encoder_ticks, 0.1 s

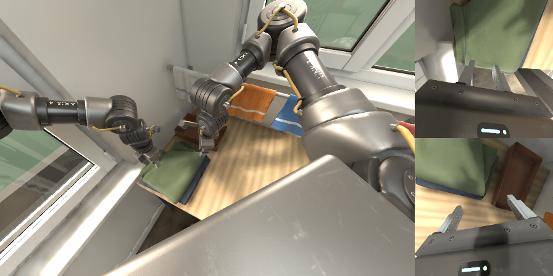R joints 106 21 -115 136 -70 -23 131, 444 -156 241, 35 6 -94, 89 -34 31, 100. L joints 100 5 -119 102 -60 5 126, 474 59 177, 0 0 -100, -86 -50 0, 40. Torso joints 796. Base. Head -25 53. Camera 118 -31 724, 55 -26 -79, -42 -91 0
3256,2286,739,3590,1248,1791,3538,100,3191,2102,692,3204,1363,2102,3478,40,796,0,0,2048,1764,2646

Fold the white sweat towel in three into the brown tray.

3256,2285,738,3591,1246,1790,3546,100,3191,2100,692,3202,1363,2102,3478,40,796,8,0,1976,1764,2646
